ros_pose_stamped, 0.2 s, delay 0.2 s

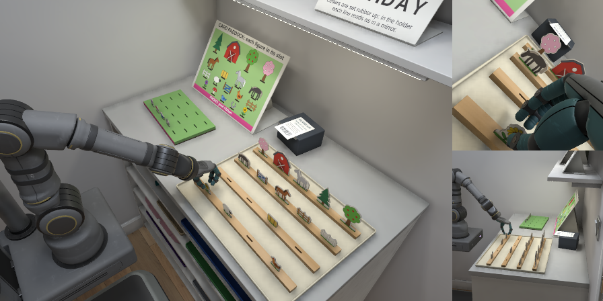R 431 -92 53, 9 0 -100, 100 -1 9, 15, tips 12 26 104, 18 53 105, 4 53 105. Base. Camera 110 -638 769, 43 59 -68, 80 -59 -1
pose: {position: {x: 0.4313, y: -0.0923, z: 0.0531}, orientation: {x: 0.710, y: 0.703, z: 0.031, w: 0.030}}
gripper: {position: 0.0146}
thumb: {thumb_x: 0.0123, thumb_y: 0.0257, thumb_z: 0.1044}
index: {index_x: 0.0179, index_y: 0.0529, index_z: 0.1052}
middle: {middle_x: 0.0037, middle_y: 0.0530, middle_z: 0.1048}
base: {forward: 0.0000, left: 0.0000, turn_left: 0.000}

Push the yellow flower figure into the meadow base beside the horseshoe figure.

pose: {position: {x: 0.4308, y: -0.0921, z: 0.0452}, orientation: {x: 0.710, y: 0.703, z: 0.031, w: 0.030}}
gripper: {position: 0.0134}
thumb: {thumb_x: 0.0123, thumb_y: 0.0271, thumb_z: 0.1044}
index: {index_x: 0.0180, index_y: 0.0519, index_z: 0.1052}
middle: {middle_x: 0.0037, middle_y: 0.0519, middle_z: 0.1048}
base: {forward: 0.0001, left: 0.0001, turn_left: 0.000}
